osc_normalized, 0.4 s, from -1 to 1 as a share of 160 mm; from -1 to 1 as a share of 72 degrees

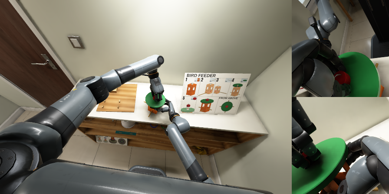R 548 -32 80, 37 84 -39, 92 -40 1, 66, tips 17 5 124, 27 87 125, 6 88 125, -16 82 121. L 558 1 148, 0 -2 -100, 83 55 -1, 23, tips 17 -27 123, 25 -65 124, 6 -68 125, -14 -43 56. Head 7 52. Camera 125 10 691, 62 8 -78, 12 -99 0

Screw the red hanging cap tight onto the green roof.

[0.000, 0.000, 0.000, 0.000, 0.000, 0.000, -0.07, 0.000, 0.000, 0.000, 0.000, 0.000, 0.000, 0.000, 0.000, 0.000, 0.000, 0.000, 0.000, 0.003, 0.000, -0.001, -0.004, 0.000, -0.057, 0.82, 0.000, 0.000, 0.000, 0.000, 0.000, 0.000, 0.000, 0.000, 0.000, 0.000, 0.000, 0.000, 0.000, 0.000]
